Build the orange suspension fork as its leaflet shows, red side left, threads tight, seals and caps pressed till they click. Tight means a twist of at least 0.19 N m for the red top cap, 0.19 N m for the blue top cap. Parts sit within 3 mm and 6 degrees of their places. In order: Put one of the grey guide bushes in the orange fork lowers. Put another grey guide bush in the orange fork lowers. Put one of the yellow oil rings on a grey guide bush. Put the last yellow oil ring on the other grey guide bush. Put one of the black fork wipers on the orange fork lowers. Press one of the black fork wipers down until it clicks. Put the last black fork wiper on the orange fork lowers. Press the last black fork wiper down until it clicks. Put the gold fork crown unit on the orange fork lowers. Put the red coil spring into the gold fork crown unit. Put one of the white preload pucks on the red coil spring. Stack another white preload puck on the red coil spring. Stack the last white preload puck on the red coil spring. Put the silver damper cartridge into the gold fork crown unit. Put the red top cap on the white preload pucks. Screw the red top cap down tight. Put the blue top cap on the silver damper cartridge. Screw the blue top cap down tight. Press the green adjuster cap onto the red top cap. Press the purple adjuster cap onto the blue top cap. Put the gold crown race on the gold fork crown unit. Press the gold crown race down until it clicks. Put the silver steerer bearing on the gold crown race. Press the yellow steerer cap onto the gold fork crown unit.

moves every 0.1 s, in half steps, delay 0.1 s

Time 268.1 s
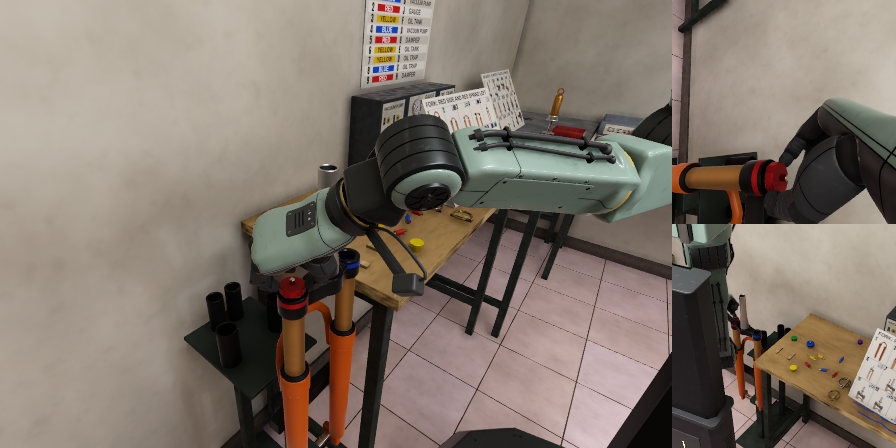C529 R490581351501587550400500502017t519531649i521582650m508552588r487549578e601530349

R491498500502576499500t504532489i504470489m500500496r500500497
R490498503502584499500t504531490i505470490m500500496r500500497
R491498505500588500500t504530490i505471490m500500496r500500497
R492498507499586498500t504528492i504474492m500500496r500501497
R493498508501582497500t505525493i504476493m500500496r500501497
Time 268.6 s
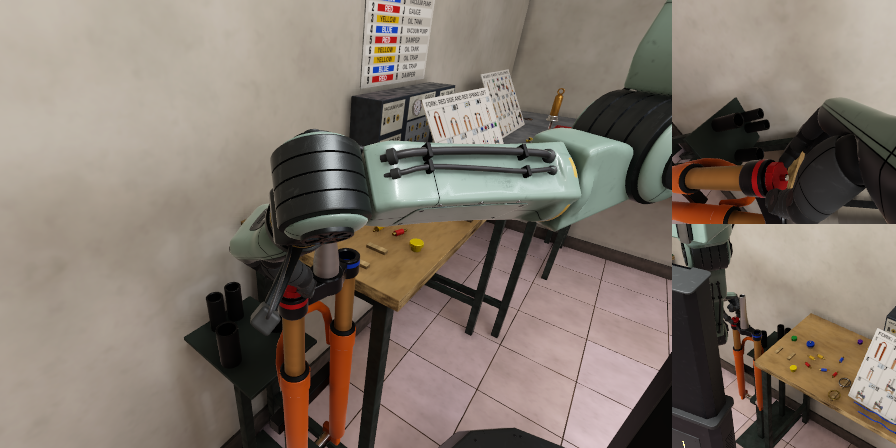C529 R489581351535587535429500571016t518532648i520581650m508552581r487549573e572522339

R495498507501578497500t504522494i503479494m500500496r500501497
R497498506499576498500t504521495i503481495m500501497r500501497
R498498508500572500500t504519495i503482495r500501497
R498498508500566500500m500502499r500501498
R500498504499542498500t504518495i502483495r500501499
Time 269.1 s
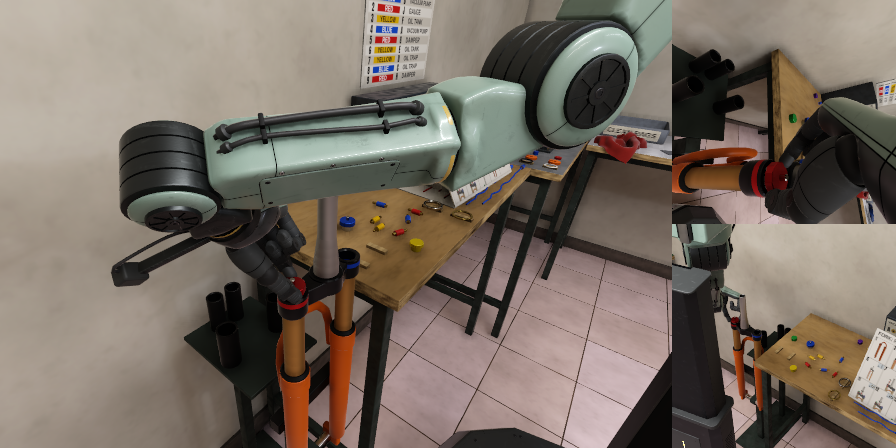C529 R489581352549587503494499600017t518531649i521582650m508553576r487551568e546506338

R501498502499516498500t504520495i502481495
Rt504521494i503480494
Rt504524493i503478494
Rt503519495i503482495
R498498501500496500500t501507499i501493499
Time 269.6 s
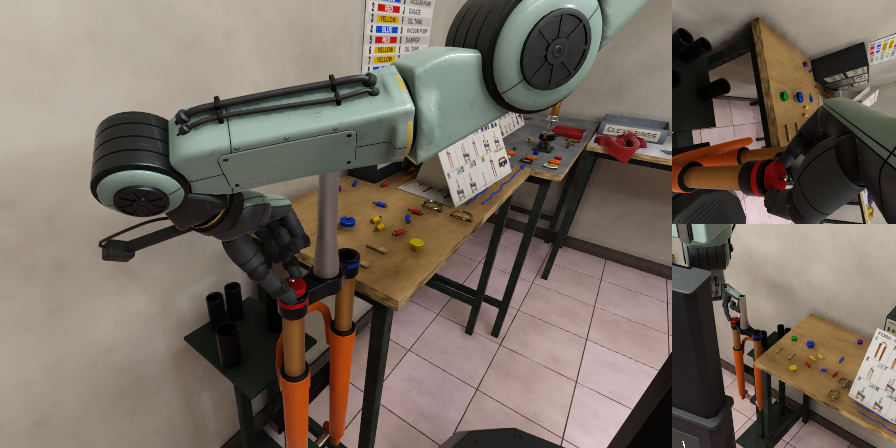C529 R489581352550587497507500600018t519531648i520581650m508554576r487551568e543504339

R499498498500490500500t500499500i500501500
R500500496500468500500
R502500495500444500500t500499500
R503500494500432500500i500500499
R505502493501426502500t500498500i500502500
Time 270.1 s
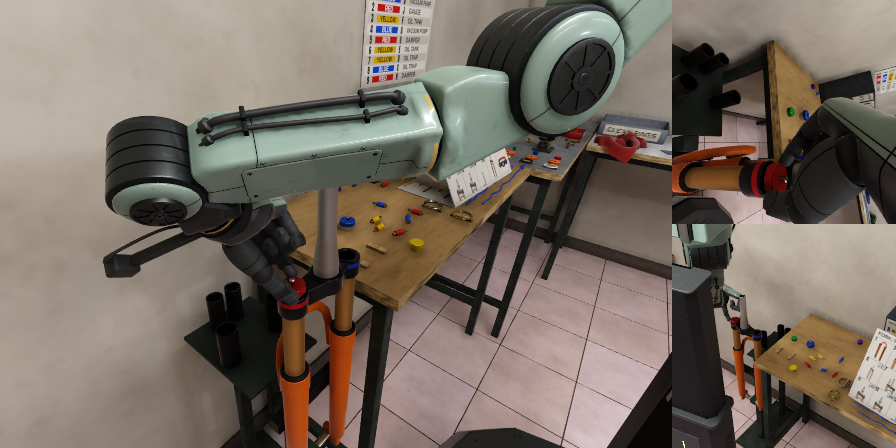C529 R489581352549586512476500597021t520529649i520583650m508554576r486551568e556514337

R505502493501424502500t499498500
R508502493500422500500
R509502495500416500500t500498500m500499504r500498504
R510502497501414502500t500499500m500499507r500499506
R511500499499418503500m500500507r500499506
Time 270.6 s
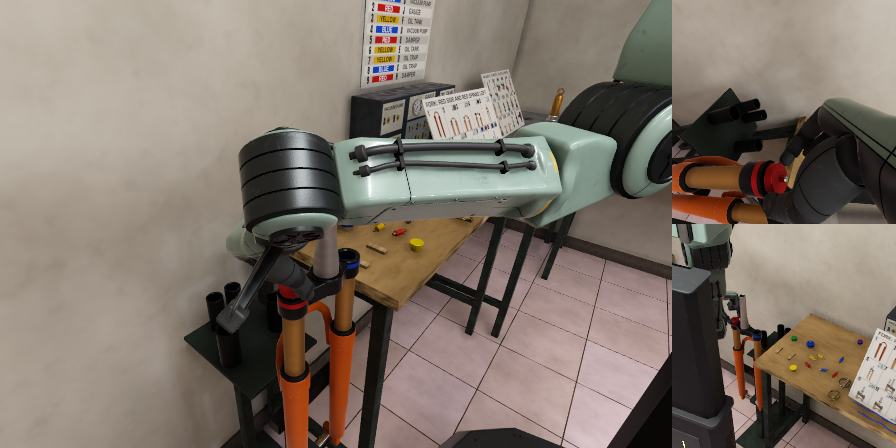C529 R489581351528586542416501554024t519526649i520585650m508554578r487550570e585527343

R511500499498422501500m499500507r500499507
R509502500500428500500m499499506r500499506
R505502502498438501500r500499504
R505502502498446501500
R505502502498448501500m500500502r500500501
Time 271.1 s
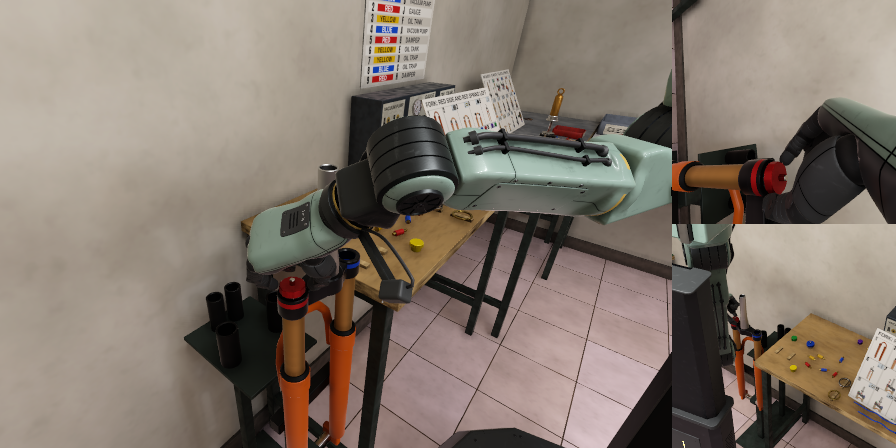C529 R490581351498587550400501494024t519526649i520586650m508552587r487549579e604531350

R504500503499462503500r500500501
hold
hold
hold
hold
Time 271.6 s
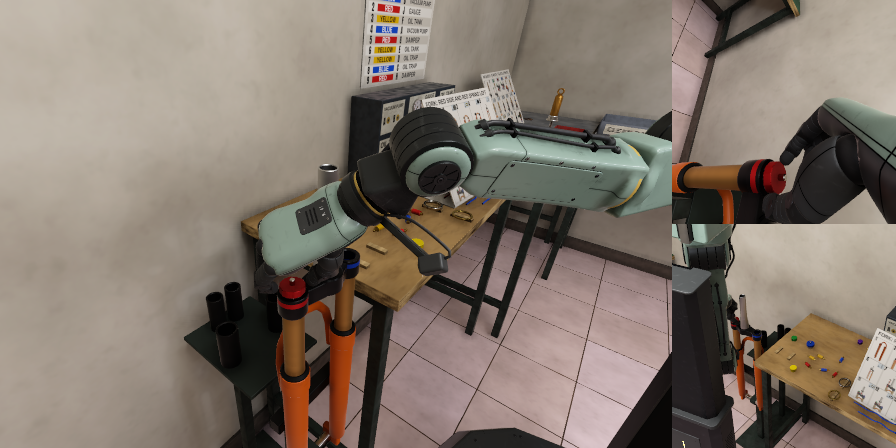C529 R490581351484587548405500468024t519526649i520586650m508552589r487549580e611531352

Rt500501500i499500500
R502500499500502500500t501504500i500497500
R500500500500504500500t500506500i500496500
R497500499500512500500t500505500i500495500
R497500499500522500500t500505499i500495499
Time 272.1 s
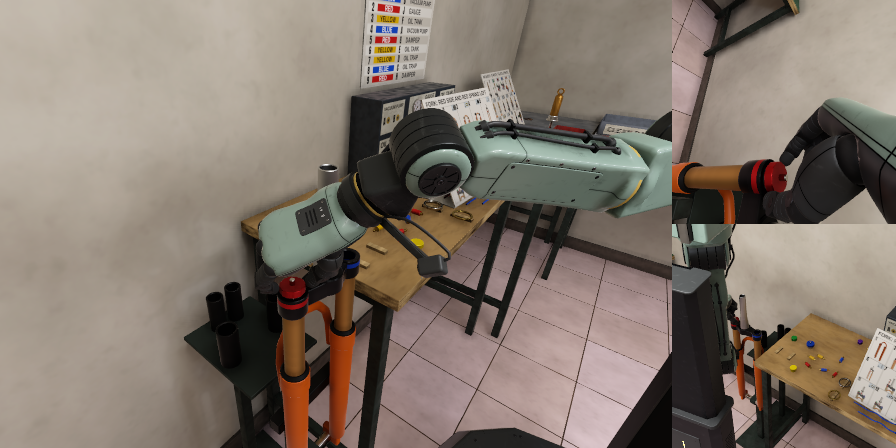C529 R490581351485587548404500471019t519530649i520584650m508552589r487549580e610531352

R496500497500538500500t502517496i502484496m500500497r500500497
R495500498500552500500t504528491i504473491m500500496r500500496
R493498499500558500500t504531490i505470490
R491498500500566500500t504531490i505470490m500500496r500500497
R491498500502576499500m500500496r500500497
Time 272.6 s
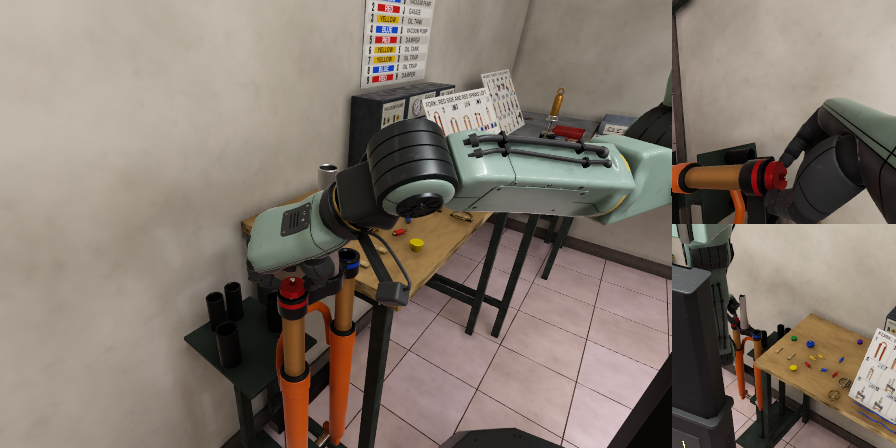C529 R490581351507587549401500515016t519532648i520582650m508552585r487549576e596530347

R490500503501584497500t504529491i504472491m500500496r500500497
R491500505499586498500t504527492i504474492m500500496r500501497
R492498507500586500500t505524493i504477494m500500496r500501497
R494498506502584499500t504522493i503479494m500500496r500501497
R495500507501580497500t504521495i503481495m500501497r500501497
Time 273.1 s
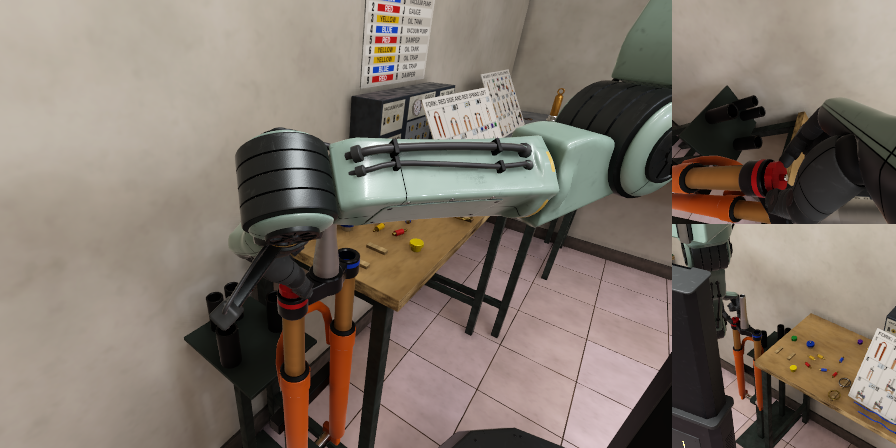C529 R489581352537587532435500576016t518532649i520581650m508552579r487550571e572522339

R495500507499574498500t504518495i502483495r500501497
R498498508499570498500m500502499r500501498
R499498507499566498500t504517496i502484496r500501499
R498498505500544500500t504520495i503482495
Rt504522494i503479494
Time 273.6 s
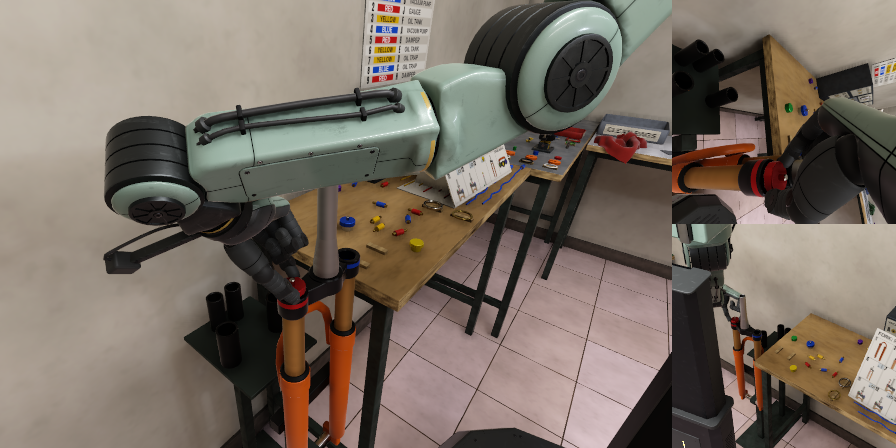C529 R489581352550587498504500600018t519531649i520582650m508554576r487551568e544505338

hold
hold
Ri503480494
Rt503519495i503482495
R500500500500498500500t501509498i501492498
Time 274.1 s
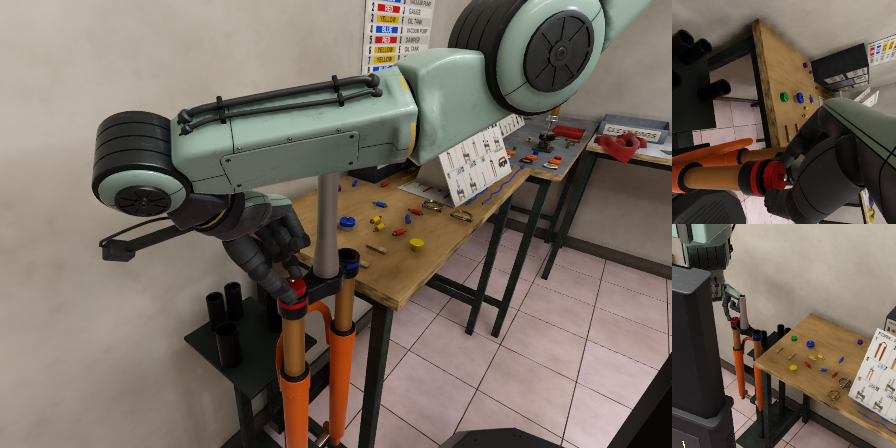C529 R489581352550587497506500600017t519531649i520582650m508554576r487551568e543505339

R500500500500494500500t500499500i499500500
R500500496500474500500i500501500
R501500493500448500500t500499500
R503500494500434500500i500500499
R506500494500428500500t500498500i500501500
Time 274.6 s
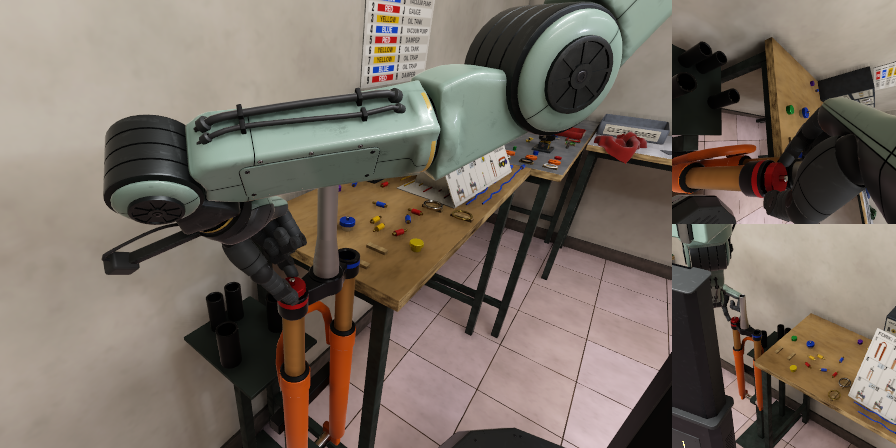C529 R489581352549587510479500598021t519529649i520584650m508554576r487551568e555513337

R506502494500424500500t500498500i500502500
R506502494501422502500
R508502493501418502500i499500500m500500501r500500501
R511502494500414500500t500499500i500499500m500499506r500498505
R510500497500416500500i500499500m500500507r500499506
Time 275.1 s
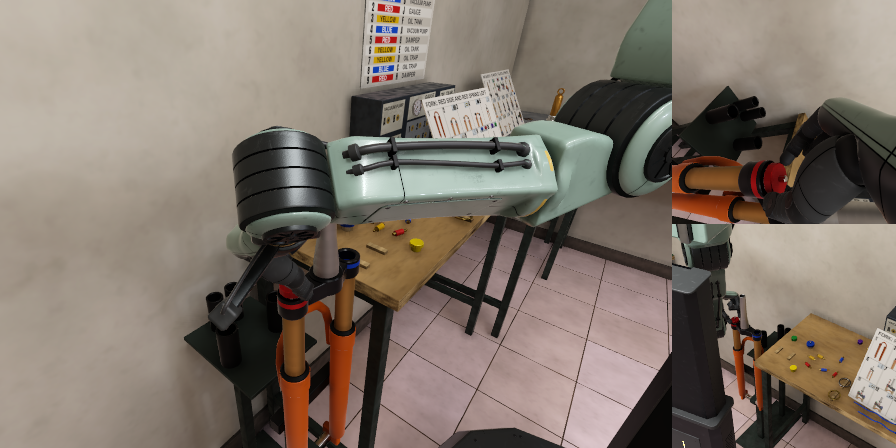C529 R489581351532587538423500564023t519527649i520586650m508554576r487551568e578525341

R509500500501420502500i500501500m500500507r500499506
R510502501499426503500i500501500m500500504r500499506
R507502501498436501500r500499505
R505502502498446501500m500500503r500499504
R505502502498448501500
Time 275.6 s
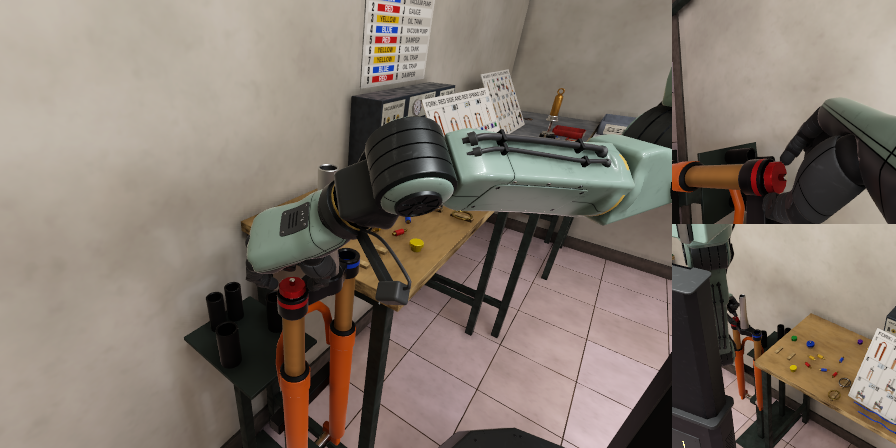C529 R490581351496587550400501491024t519527649i520586650m508553585r487549578e606531351

R505500502498458501500m500500503
R503500501499480503500m500500502
Rm500500502
Rm500499502
R498500501
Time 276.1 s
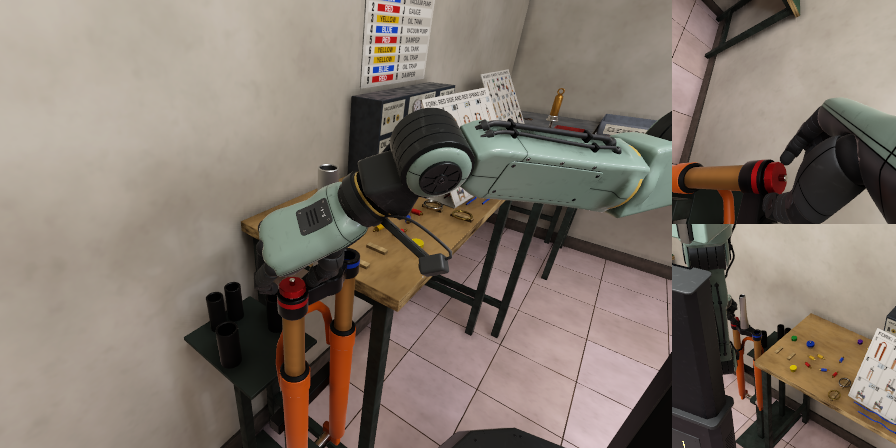C529 R490581351484587547405500468024t519527649i520586650m508553588r487549579e612531352

Rt501503500i500498500
R500498500500502500500t500505500i500496500
R500498500500508500500i500496500
R499500498500516500500t500499500i500495500
R497502499500528500500t501505499
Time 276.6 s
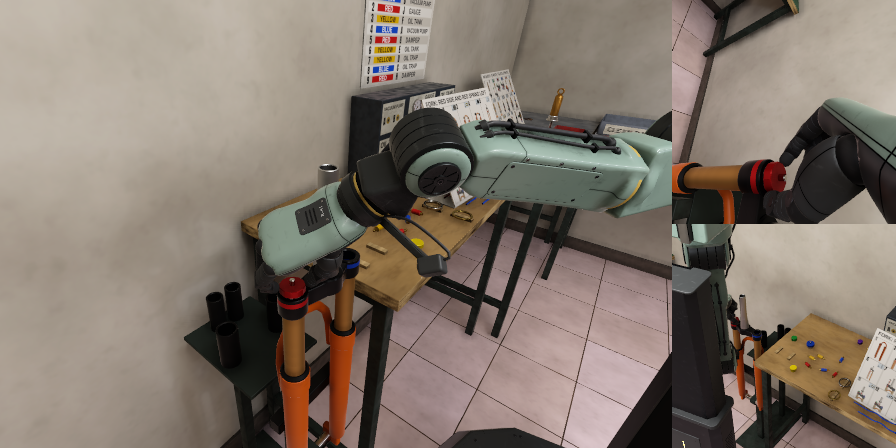C529 R490580351485587548404500471019t519529649i520584650m508552589r487549579e611531352

R495500498500544500500t502518496i502484496m500500497r500500498
R493500499502554499500t503530491i504473491m500500496r500500496
R493500499502560499500t504532489i505470489m500500496
R493498499500572500500t505532490i505471490m500500496r500500497
R491498500500580500500t505530491i505472491m500500496r500500497
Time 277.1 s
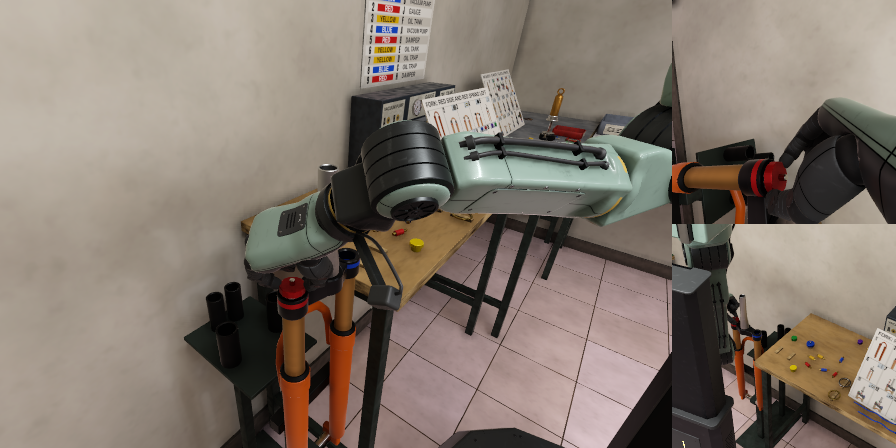C529 R490581351510587549402500520016t518532648i520581650m508552585r487549576e594529346

R490500503499584498500t505529491m500500496r500500497
R491500505499588498500t505526492i503475492m500500496r500501497
R491500505502586499500t506523494i502479494m500500496r500501497
R494500506501580497500t506521495i502481495m500500496r500501497
R495498507499578498500t506519495i503482495m500501497r500501497
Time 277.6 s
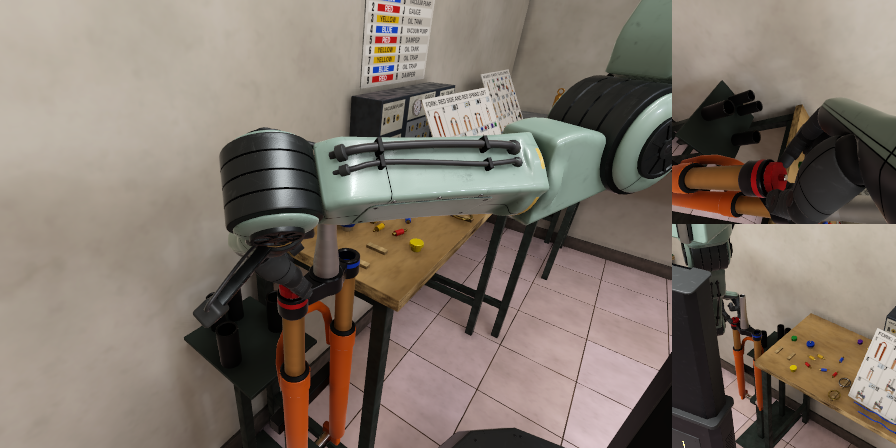C529 R489581352542587527447499585016t517531648i520581650m508552579r487550571e563518338

R498498508500574500500i503483496
R498500508500572500500t505517496i502484496m500501499r500501498
R498498505499558498500r500501499
R499498503499530498500t505518496i502483496
hold
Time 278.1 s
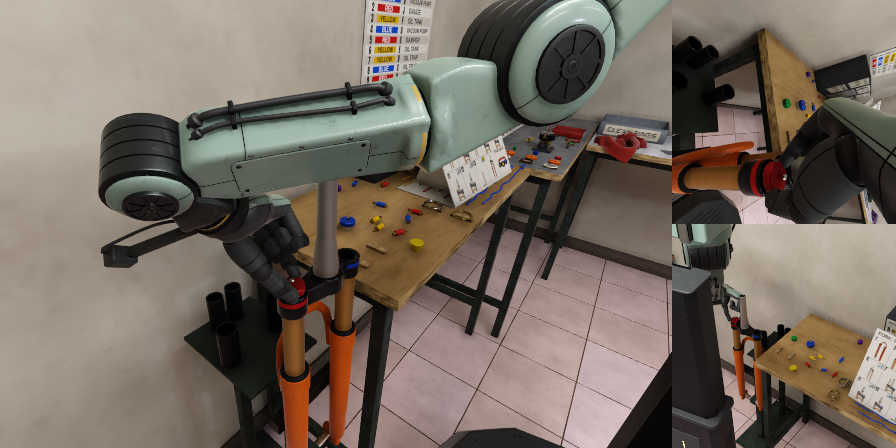C529 R489581352550587499503500600017t518531649i520582650m508554576r487551568e545506338

hold
hold
Rt504516496i502485496
R498500501500498500500t502509498i501491498
R498500501500494500500t500501500i500498500
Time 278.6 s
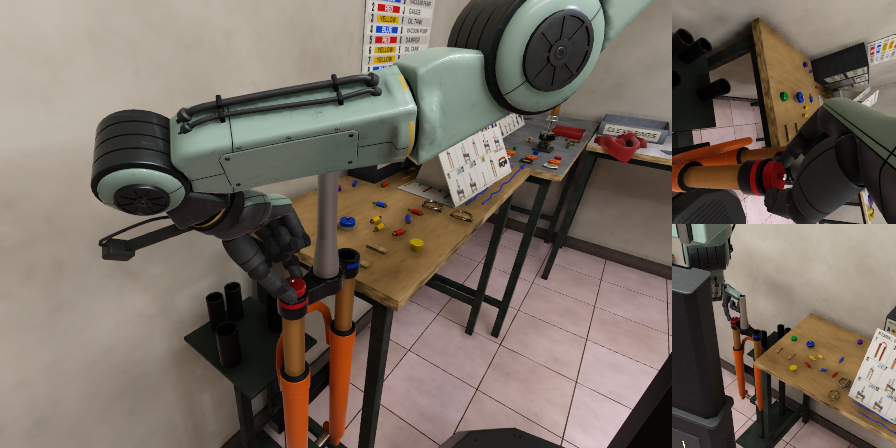C529 R489581352550587497507500600017t519532649i520582650m508554576r487551568e543505339

R501500497500482500500t500499500i500501500
R502502495500458500500
R502502492500438500500t500499500
R505500493500428500500t500499500i500501500
R506500494501424502500t500497500i500503500
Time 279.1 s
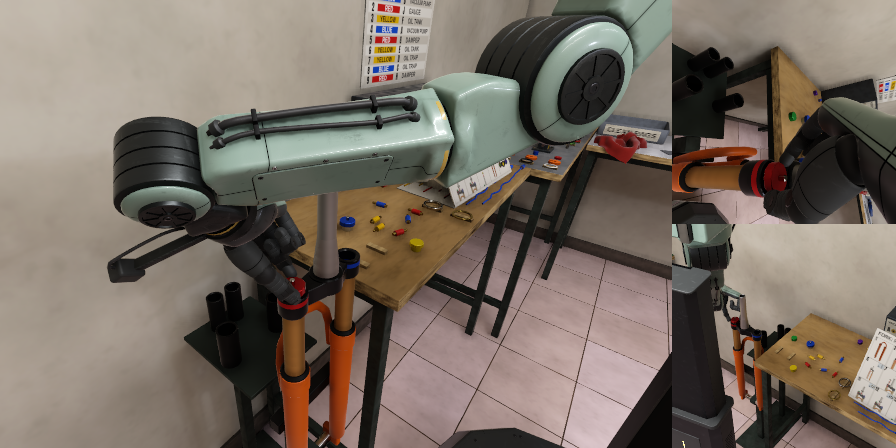C529 R489581351549587511477501597020t519530649i520584650m508554576r487551568e553512337

R506502494501422502500t500496500
R508502493500418500500i500501500m500499502r500499502
R509502495500414500500t500499500i500499500m500499507r500498506
R510502497501416502500r500499506
R511502499501420502500m500500507r500499507
